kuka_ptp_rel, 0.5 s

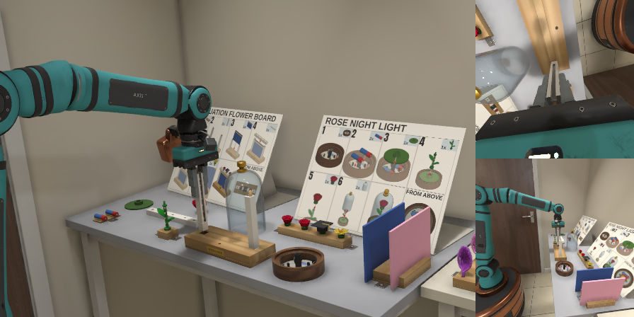R joints -8 5 100 0 75 -82, 697 86 143, 0 0 -100, -100 1 0, 18. Camera -245 -1061 595, 67 70 -25, 71 -70 -9

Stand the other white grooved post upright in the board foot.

PTP_REL {A1 -0.10, A2 -0.02, A3 0.38, A4 -0.18, A5 -0.76, A6 0.07}
GRIP(0.4)
